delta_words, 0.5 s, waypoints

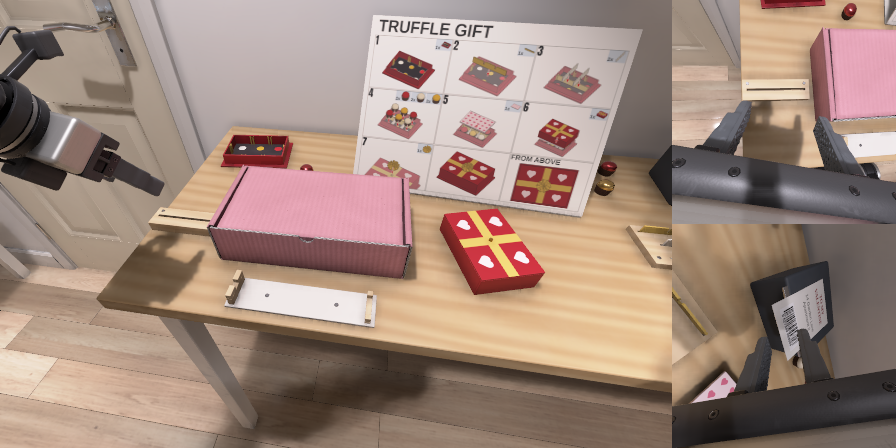R 665 300 386, 23 65 72, 20 -76 62, 30. L -268 249 336, 21 85 49, 92 0 -38, 69. Base. Head 9 45. Camera 1198, 0 70 71, 100 0 0

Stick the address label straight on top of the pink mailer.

R right 13 down 7 away 33 ccw 1 L right 0 E500500
